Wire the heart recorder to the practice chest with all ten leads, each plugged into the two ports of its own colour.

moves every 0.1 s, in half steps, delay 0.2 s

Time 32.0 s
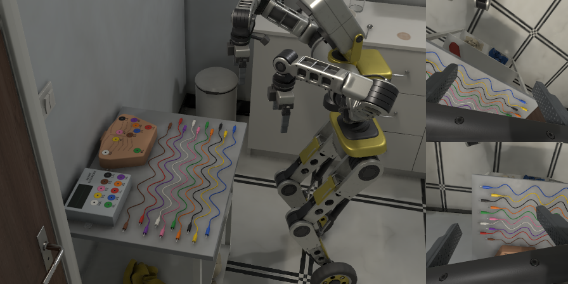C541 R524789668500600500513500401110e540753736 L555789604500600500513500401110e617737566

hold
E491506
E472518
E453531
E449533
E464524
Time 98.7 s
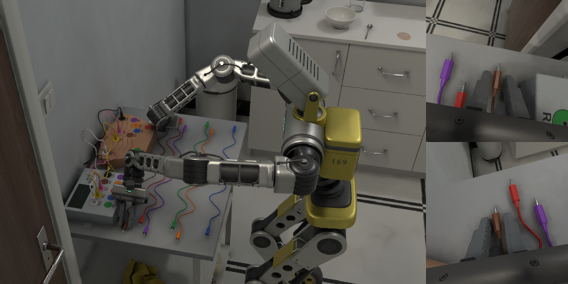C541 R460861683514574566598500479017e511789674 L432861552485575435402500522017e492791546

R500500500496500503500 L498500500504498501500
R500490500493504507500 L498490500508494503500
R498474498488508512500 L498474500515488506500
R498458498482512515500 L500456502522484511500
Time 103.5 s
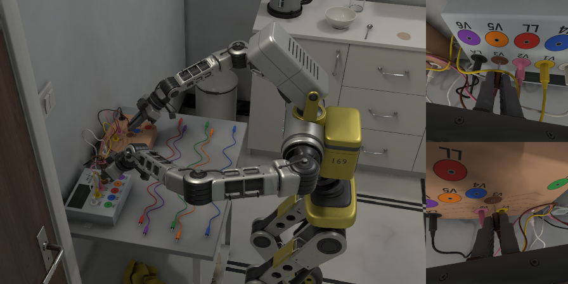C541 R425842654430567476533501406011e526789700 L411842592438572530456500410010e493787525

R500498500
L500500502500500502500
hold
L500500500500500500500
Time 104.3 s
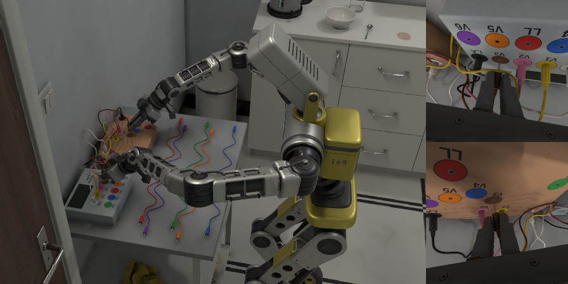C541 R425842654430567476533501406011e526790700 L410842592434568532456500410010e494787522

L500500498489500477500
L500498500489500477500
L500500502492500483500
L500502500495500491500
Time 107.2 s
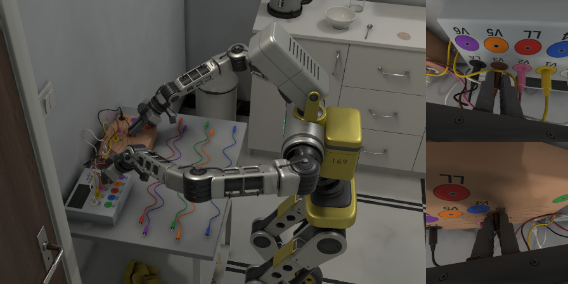C541 R425847654430567476533501406011e525792699 L410845592441575529456500410010e493787527

L500510502497500496510
L500510502497500496506
hold
L500494498
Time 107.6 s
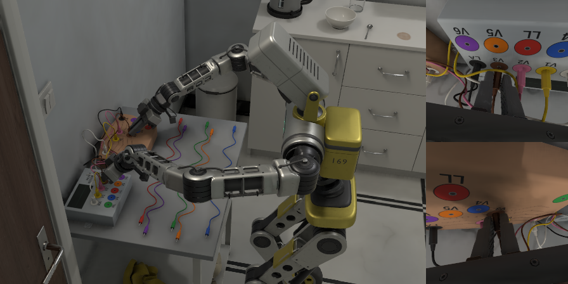C541 R425847654430568476533501406011e525792699 L410846592441576529456500410020e493787527

L500488498
hold
hold
L500500500
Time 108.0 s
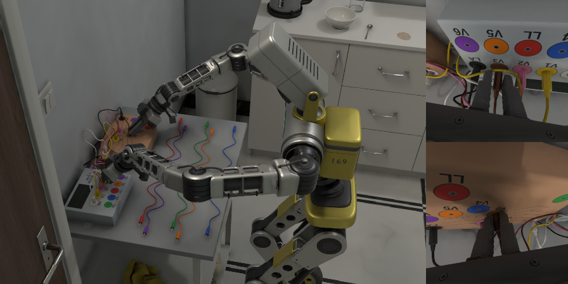C541 R425847654430568476533501406011e525792699 L410845592442576528456500410016e493787528

hold
L500500500500500500484
hold
hold
hold
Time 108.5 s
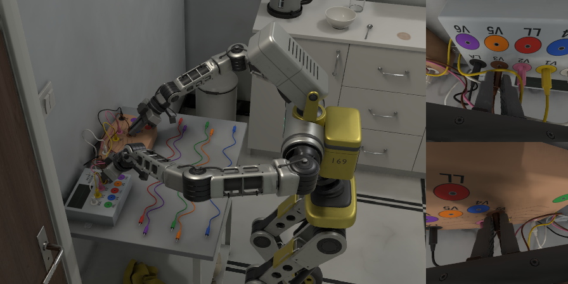C541 R425847654430568476533500406011e525792699 L410845592442576528456500410011e493787528

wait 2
L502514500
L504526497500500498500
L506534497500500500500
L508538497500500502500e498508498
L508534497500500498500
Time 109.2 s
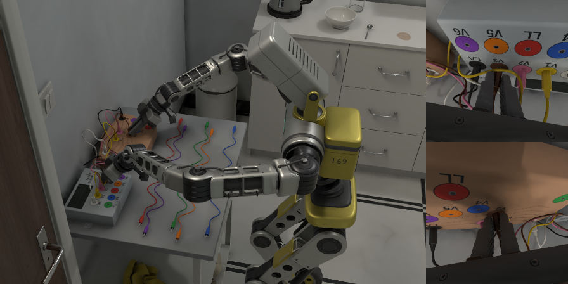C541 R425847654430568476533501406011e525792699 L410846592442576529456500410011e493788528

L508536497495500491500
L506536497492500483500
L504536497489500479500
hold
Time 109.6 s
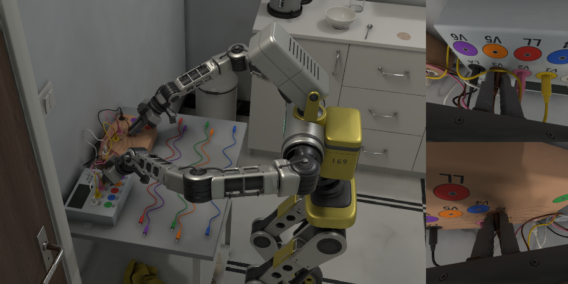C541 R425847654430568476533501406011e525792699 L410847592440574530456500410011e493787527

L506536497
L506536497497500494500
L506534497497500496500
L506524499500500498500
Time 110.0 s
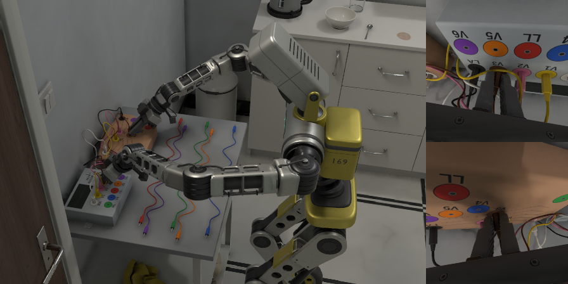C541 R425847654430568476533501406011e525792699 L410847592444578527457500410011e492788530

L504510499500500500500
L502502500500500500500
L500494502500502500500
R500498500 L500492502
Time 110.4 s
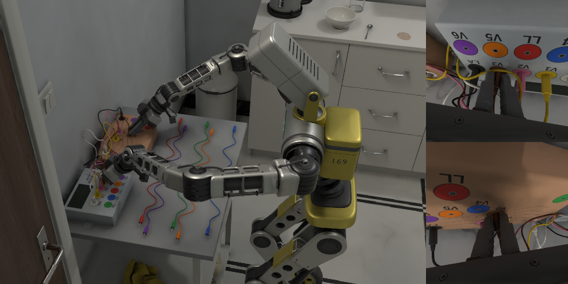C541 R425847654430568476533501406011e525792699 L410847592442576528457500410011e492787528

L500492502500500502500
hold
hold
hold
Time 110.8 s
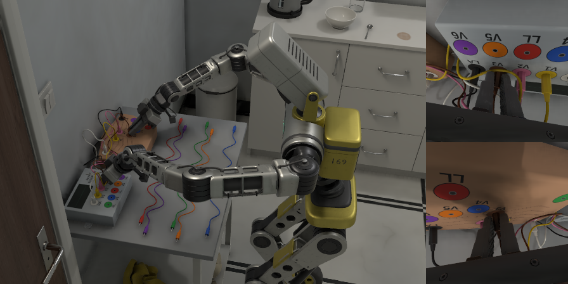C541 R425847654431568476533500406011e525792699 L410847592442577528456500410011e492787528

hold
R500498500500500502510 L500492500502500502510
hold
L502496500500500500500
L502506498
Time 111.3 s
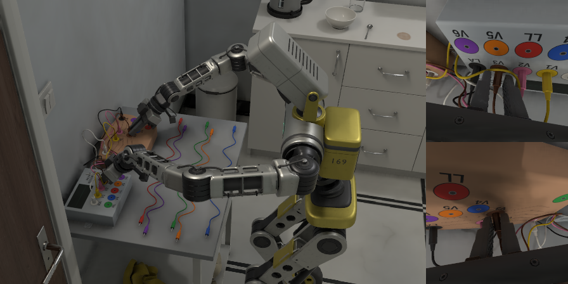C541 R425846654430567476533501406021e525792699 L410845593441576529456500410021e492787528

R502498502502498498500 L502500498496502499500
R508486503507496493500 L505486495491506495500
R513472504512494488500 L511470494485510492500
R519462505520490483500 L517458490478514489500
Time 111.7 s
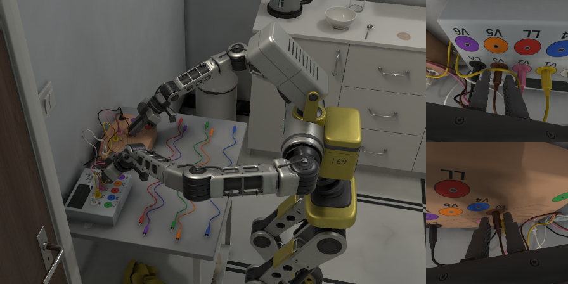C541 R425846654431569476534501406021e525791699 L410845592443577528455499411021e493787528

R525456509523486481500 L522452485474518488500
R530452510525484478500e497452490 L526450482472520486500e503460510
R534454513527484476500 L529452478471520484500e504456514
R536454515527484476500 L530454471469520484500e507460509
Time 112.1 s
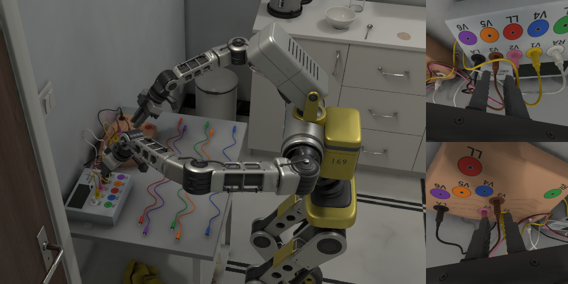C541 R430837656442580482542511410021e525785699 L414835589452585520445489417021e493781529

R539460519527486476500 L533458465470520486500
R541464520527486476500 L535462463470520486500
R546470522527484476500 L537470458469520484500
R548474524527484476500 L538478456469518484500
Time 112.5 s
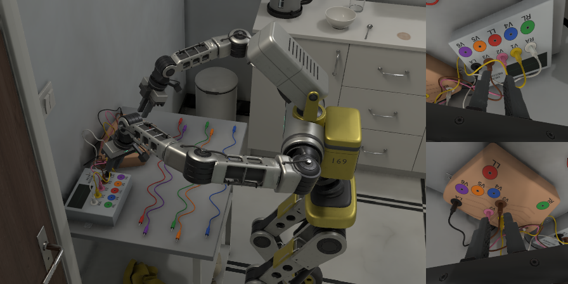C541 R438828660459591494555520419021e525775696 L421826583464593507431479431021e494773531

R550480525527486476500 L540484454469518484500
R552486527527486478500 L540492452470520486500
R554494527527486478500 L539498450472520486500
R555502529525486476500 L539506450471520484500
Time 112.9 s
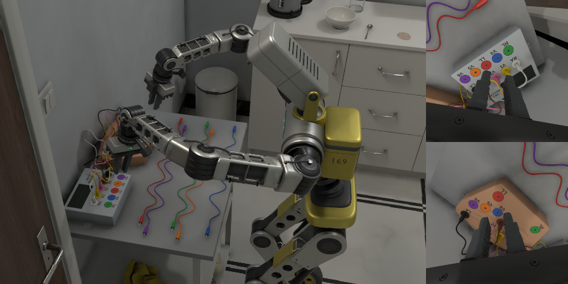C541 R449823665475596509567524430021e525769695 L429821573475596490419473447021e495768529

R552512527525484476500e504486497 L537512450469520484500
R548520527527484476500 L538520452469520484500e505492491
R546526526527486476500 L534528455470520486500e503494493
R544532524527486478500 L532534457470520486500
